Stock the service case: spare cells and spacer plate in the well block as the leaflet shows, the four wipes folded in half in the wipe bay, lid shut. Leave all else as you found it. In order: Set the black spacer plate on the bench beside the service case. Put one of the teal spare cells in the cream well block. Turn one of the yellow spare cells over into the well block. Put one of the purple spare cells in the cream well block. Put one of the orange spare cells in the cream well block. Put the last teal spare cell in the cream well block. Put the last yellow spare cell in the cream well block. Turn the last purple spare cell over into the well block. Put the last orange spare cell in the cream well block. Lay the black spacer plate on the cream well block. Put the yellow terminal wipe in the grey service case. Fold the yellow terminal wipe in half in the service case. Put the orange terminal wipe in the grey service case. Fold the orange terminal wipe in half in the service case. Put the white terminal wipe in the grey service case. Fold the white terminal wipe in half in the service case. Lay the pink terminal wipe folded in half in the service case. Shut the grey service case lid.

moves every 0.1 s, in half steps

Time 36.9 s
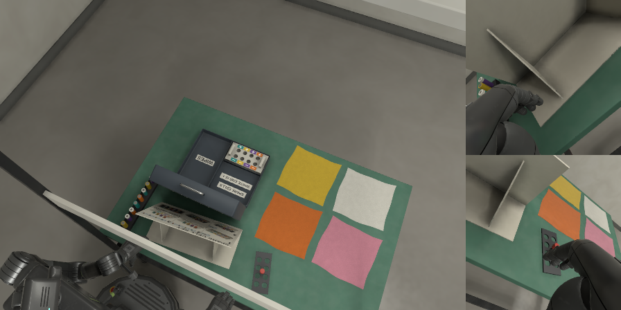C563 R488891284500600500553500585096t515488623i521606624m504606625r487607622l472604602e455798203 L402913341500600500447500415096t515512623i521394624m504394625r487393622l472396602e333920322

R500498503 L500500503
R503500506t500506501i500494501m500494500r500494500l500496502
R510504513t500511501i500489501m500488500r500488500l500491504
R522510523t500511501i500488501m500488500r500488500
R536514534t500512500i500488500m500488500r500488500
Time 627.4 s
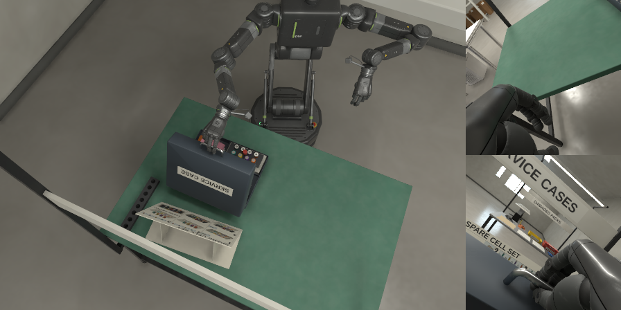C563 R482849436475580446467440427000t515543623i524550625m505547624r490543556l478542551e492847555 L653888527493600499517502599026t515474624i523433625m506432625r490459566l478461559e730848591

R505496517497500500500
R510498524
R512500530496500501500
R515504536494500503500
R518508541494500503500
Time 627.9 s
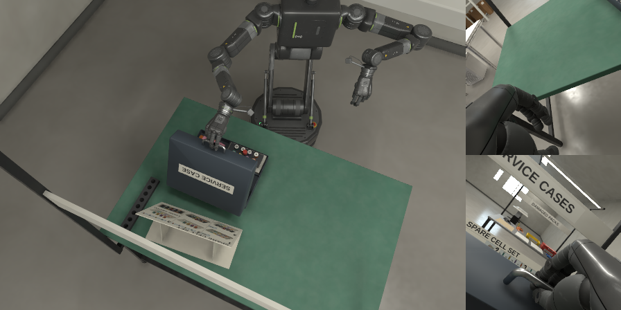C563 R485851442474578443468437429000t516543623i524550625m505547624r490543556l478542551e487851561 L653888527493600499517502599026t515474624i523433625m506432625r490459566l478461559e730848591

R519510543494500503500
R519510543494500503500
R518512541494500503500
R518512541494500503500
R518514541494500503500
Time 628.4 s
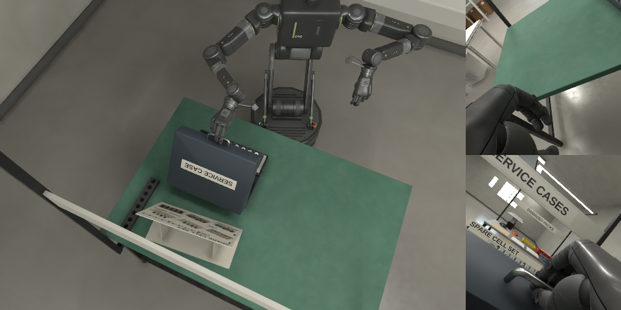C563 R490855452472574439469433433000t516543623i524550625m505547624r490543556l478542551e480857569 L653888527493600499517502599026t515474624i523433625m506432625r490459566l478461559e730848591

R518516541494500503500i498493497
R518516538496500501500e483512528
R518518538496500501500e484506524
R518520538494500503500
R518520538494498503500
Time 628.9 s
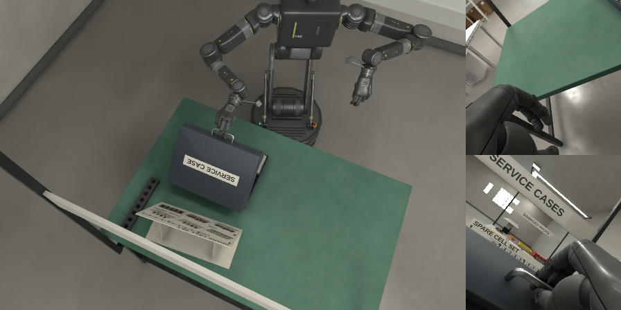C563 R494862461470570435471428437000t516543623i524550625m505547624r490543556l478542551e476861576 L653888527493600499517502599026t515474624i523433625m506432625r490459566l478461559e730848591

R517522537494498503500
R517524537494500503500
R517524534494500503500
R517524534494500503500
R515526533494500503500
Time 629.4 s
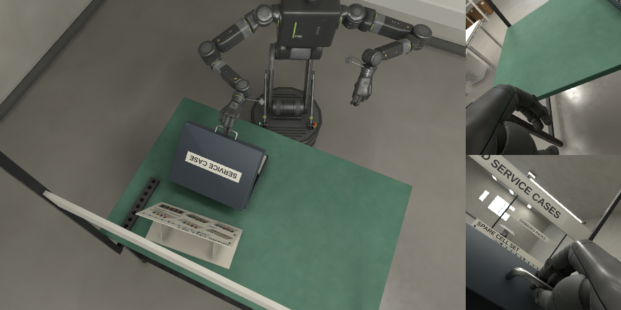C563 R498869470469565431473424441000t516543623i524550625m505546624r490543556l478542551e473865583 L653888527493600499517502599026t515474624i523433625m506432625r490459566l478461559e730848591

R515528533494500503500
R515530533494500503500
R514530531494500503500
R515530530494500503500e497510514
R514530528494500503500e498510513
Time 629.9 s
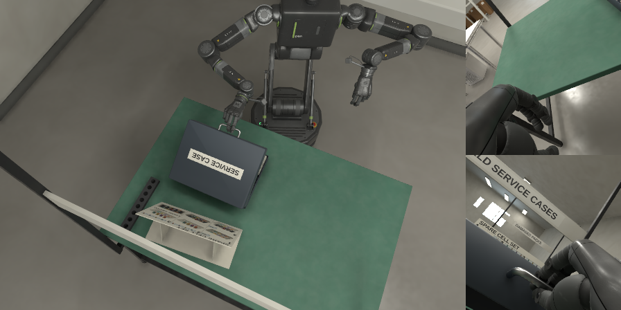C563 R501879477467560427475420445000t516543623i524550625m505546624r490543556l478542551e472869588 L653888527493600499517502599026t515474624i523433625m506432625r490459566l478461559e730848591

R514532528494500503500e500514514
R512534527494500503500e501516513
R512534524494500503500e503516511
R512536524496500501500e504518510
R512536524496500501500e504518510
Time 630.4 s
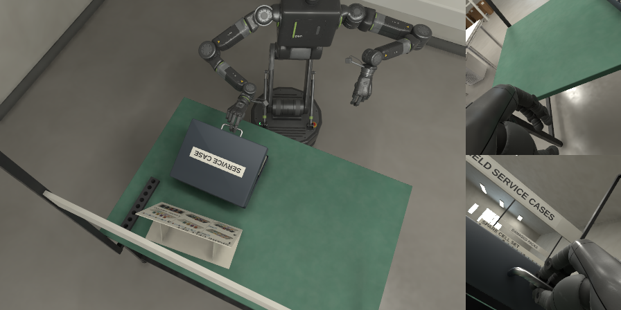C563 R504889483466555424477417450000t516543623i524550625m505546624r490543556l478542551e473874591 L653888527493600499517502599026t515474624i523433625m506432625r490459566l478461559e730848591

R511538523496500504500e506518509
R510538521496500504500e507518507
R510538521494500503500e507520507
R508534517494500503500e508520506
R507528513496500501500e508516503
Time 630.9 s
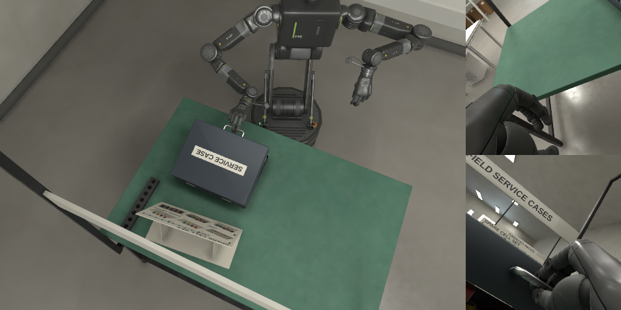C563 R506899488464550421479414454000t516543623i524551625m505546624r490543556l478542551e475879593 L653888527493600499517502599026t515474624i523433625m506432625r490459566l478461559e730848591

R506520511499500501500
R506514509499500501500
hold
hold
hold
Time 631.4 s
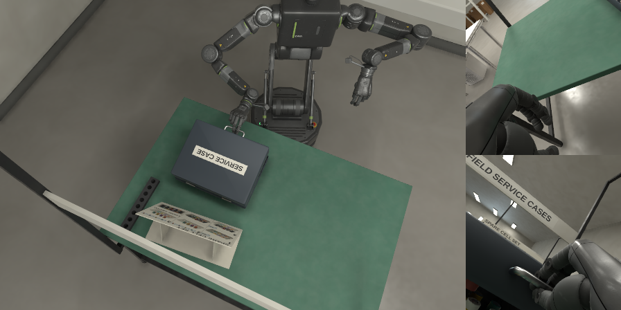C563 R507903489464549420480413456000t516543623i524551625m505546624r490543556l478542551e476881594 L653888527493600499517502599026t515474624i523433625m506432625r490459566l478461559e730848591

R501502504
R503508506499500501500t502515494
R504514507
R506520509499500501500
R506526511497500503500
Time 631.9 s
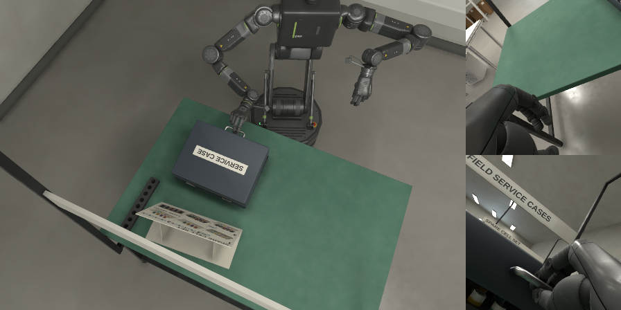C563 R507907490464547419480412458000t516543623i524551625m505546624r490543556l478542551e476883594 L653888527493600499517502599026t515474624i523433625m506432625r490459566l478461559e730848591

R506530511497500503500
R506530509497500503500
R506526509496500501500i497493497
R504524507
R504524507499500501500
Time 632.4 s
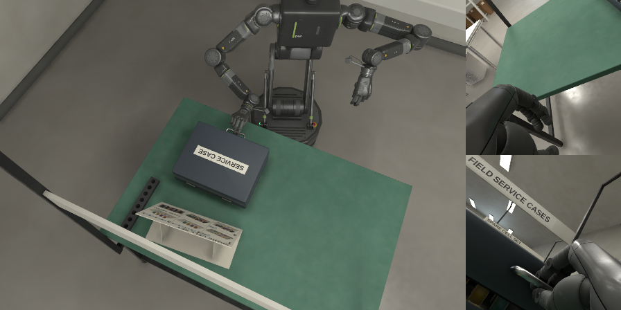C563 R508915492463543418482410461000t516543623i523551625m505546624r490543556l478542551e479887595 L653888527493600499517502599026t515474624i523433625m506432625r490459566l478461559e730848591

R503520506497500503500
R503518506
R503518506499502501500t501514494e509506494
R501516504
R501514504
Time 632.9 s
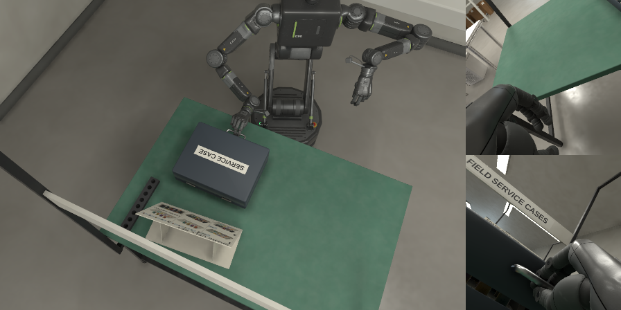C563 R508918492462540417483409463000t516545623i524553626m505547624r490543556l478542551e481889594 L654887527493600499517502599026t515474624i523433625m506432625r490459566l478461559e730848591

R501514504t501512495
R500514503501500501500
hold
R501512501
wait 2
R500512503t501515494i497488496m500493496
Rt503524487i496483493m500488493
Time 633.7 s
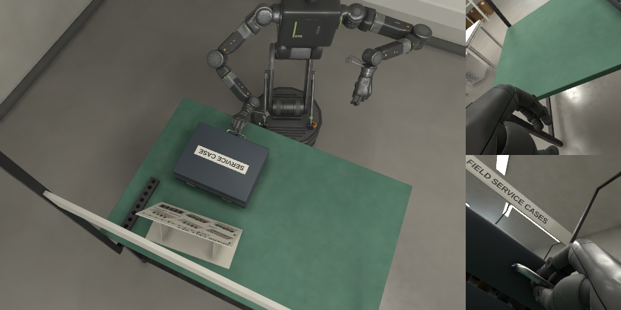C563 R508919493462540416483408464000t516546622i524554626m505547624r490543556l478542551e482889594 L654887527493600499517502599026t515474624i523433625m506432625r490459566l478461559e730848591

R500514503t503525486i496481492m500487492
R500516503i496480491
R501516504
R500516506t503524486i500478490m499489493
R500504503
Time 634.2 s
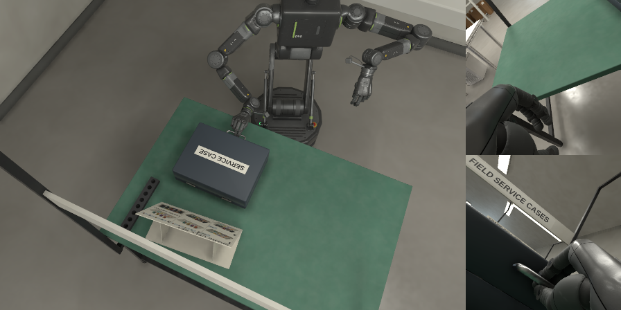C563 R508921492462541417483409463000t516548622i520554626m505545623r490543556l478542551e482890594 L654888527493600499517502599026t515474624i523433625m506432625r490459566l478461559e730848591

Ri498480491
R500506503t503525486
hold
Rm498490494
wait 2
R504502504m499491495
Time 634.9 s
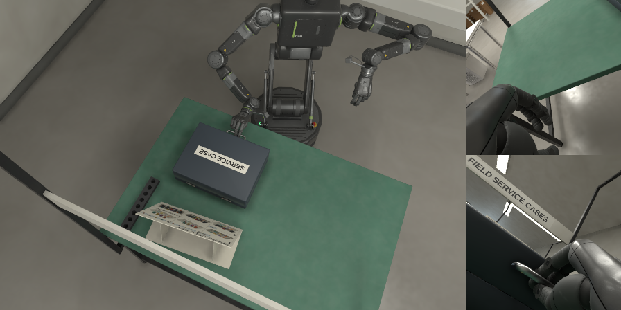C563 R508921492462540417483408464000t518548622i527553626m506544623r490543556l478542551e482890594 L653887527493600499517502599026t515474624i523433625m506432625r490459566l478461559e730848591

R504498504
R504496504
R504492504m500493496
R504492504
R504490504
